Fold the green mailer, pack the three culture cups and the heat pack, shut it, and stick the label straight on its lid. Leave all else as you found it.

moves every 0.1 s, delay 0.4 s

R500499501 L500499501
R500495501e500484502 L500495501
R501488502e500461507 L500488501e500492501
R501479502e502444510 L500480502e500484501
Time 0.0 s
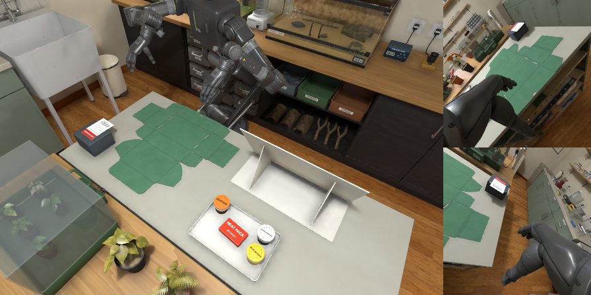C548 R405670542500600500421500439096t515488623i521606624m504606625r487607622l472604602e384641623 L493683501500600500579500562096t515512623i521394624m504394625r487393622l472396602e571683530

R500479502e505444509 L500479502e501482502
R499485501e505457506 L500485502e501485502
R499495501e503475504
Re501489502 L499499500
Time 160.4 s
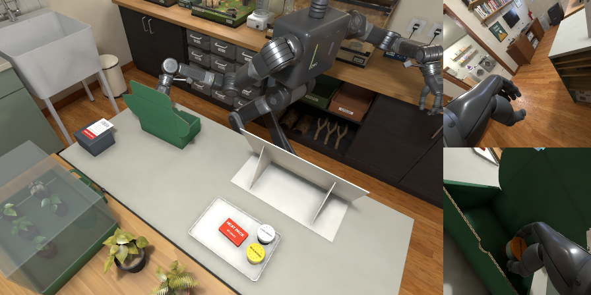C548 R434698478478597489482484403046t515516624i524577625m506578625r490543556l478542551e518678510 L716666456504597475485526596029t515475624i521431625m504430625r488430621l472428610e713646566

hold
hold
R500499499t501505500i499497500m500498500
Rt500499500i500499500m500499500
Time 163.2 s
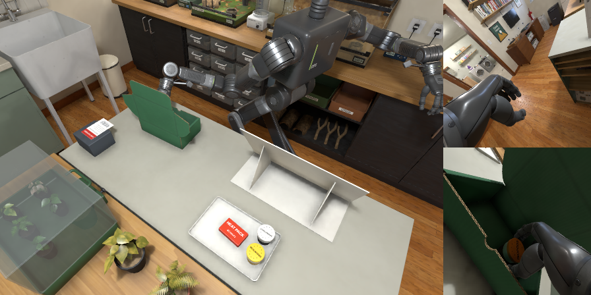C548 R433695478477597489482484403064t515507624i524586625m506587625r490540566l478539559e517676511 L716666456504597475485526596029t515475624i521431625m504430625r488430621l472428610e713646566

R517464489498487499500
R526466482497481499500i500502500m500502500
R535470476496475499500e493485510
R540473473495471499500t500499500m500502500e494484512
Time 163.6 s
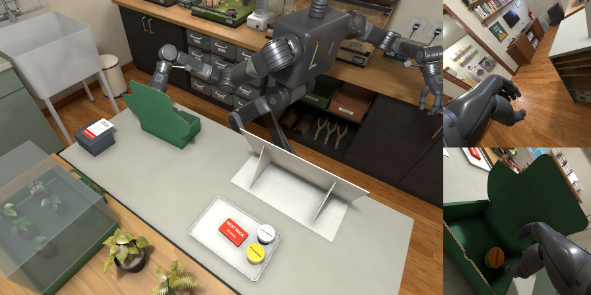C548 R435676478477597487485484403066t515506624i524587625m506587625r490540566l478539559e512670514 L716666456504597475485526596029t515475624i521431625m504430625r488430621l472428610e713646566

R543477471495469499500e494486509
R544479470495470499500t500498500i500501500e493488505
R545482468495471498500m500501500e492492500
R546485466496471498500t500498500i500502500m500501500
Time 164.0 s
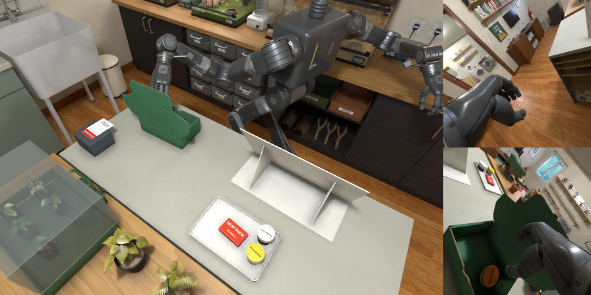C548 R445665471482596479509480402068t515505624i524589625m506589625r490540566l478539559e509667516 L716666456504597475485526596029t515475624i521431625m504430625r488430621l472428610e713646566

R545488465496474498500m500501500
R546490464497477499500m500501500
R543494465497483498500
R540498464498487498500
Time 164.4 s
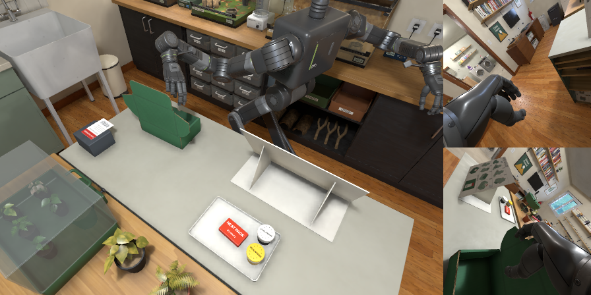C548 R464657457496594467550473417071t515504624i524590625m506590625r490540566l478539559e506662518 L716666456504597475485526596029t515475624i521431625m504430625r488430621l472428610e713646566

R533501460499492498500
R529503454500494499500
R524505449500495499500e489510469
R521507446500496499500
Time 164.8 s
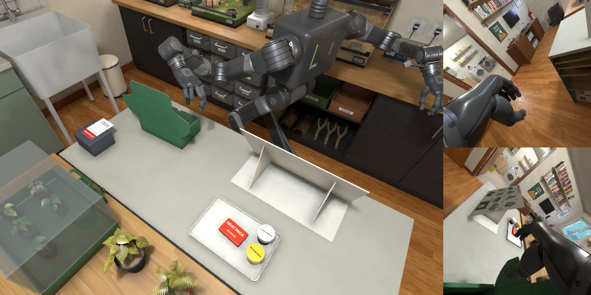C548 R481654444506593464568470434073t515503624i524591625m506591625r490540566l478539559e503665512 L716666455504597475485526596029t515475624i521431625m504430625r488430621l472428610e713646566

R518508443500497499500
R516508443500497499500
R515509444500497499500
R515510443500497499500
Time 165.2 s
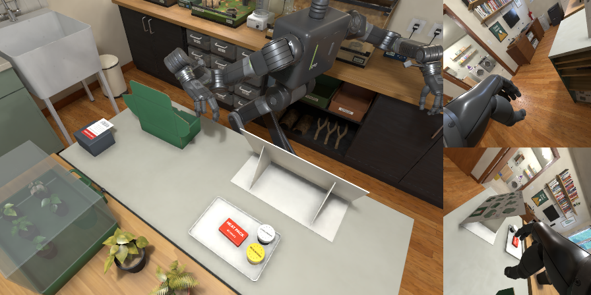C548 R492656425510593465573469439073t515503624i524591625m506591625r490540566l478539559e499668500 L716666456504597475485526596029t515475624i521431625m504430625r488430621l472428610e713646566

R517511444500497500500
R519511445500497500500
R523512448500497500500
R525512451500496499500
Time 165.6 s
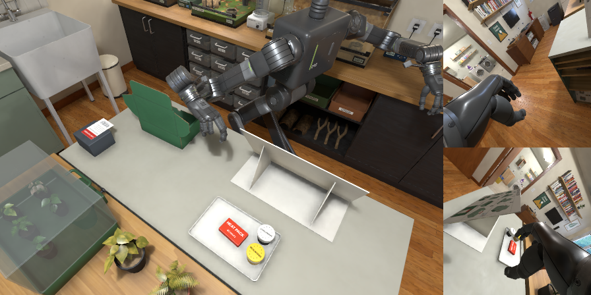C548 R497659406513593467575469442073t515503624i524591625m506591625r490540566l478539559e495668490 L716666455504597475485526596029t515475624i521431625m504430625r488430621l472428610e713646566

R528513453499495499500
R529515455499495499500
R531518455500495499500
R531519456500495499500
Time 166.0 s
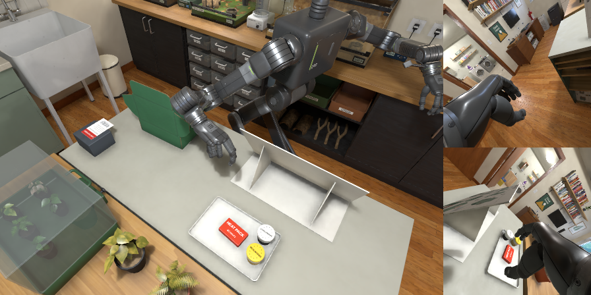C548 R506665383515594468578469446073t515503624i524591625m506591625r490540566l478539559e491668471 L716666455504597475485526596029t515475624i521431625m504430625r488430621l472428610e713646566

R532520457500494499500
R533522458500494499500
R535524458500494499500
R535525459500494500500
